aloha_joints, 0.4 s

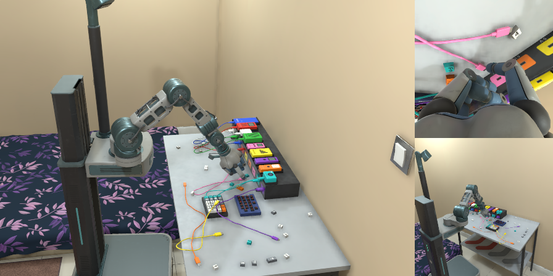R joints 79 -97 46 104 1 -3 2, 594 -7 34, 51 14 -85, 82 23 53, 0, tips 0 21 128, 20 0 157, 0 -19 95, -20 0 157. Torso joints 581. Base. Camera 322 -1707 1115, 6 89 -46, 100 -6 2
[1.375, -1.689, 0.810, 1.818, 0.021, -0.047, 0.038, 0.00, 0.000, 0.021, 0.128, 0.020, 0.000, 0.157, 0.000, -0.019, 0.095, -0.020, 0.000, 0.157, 0.581, 0.000, 0.000, 0.000]

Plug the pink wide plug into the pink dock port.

[1.368, -1.687, 0.846, 1.815, 0.030, -0.081, 0.050, 0.00, 0.000, 0.027, 0.122, 0.020, 0.000, 0.157, 0.000, -0.023, 0.098, -0.020, 0.000, 0.158, 0.581, 0.000, 0.000, 0.000]
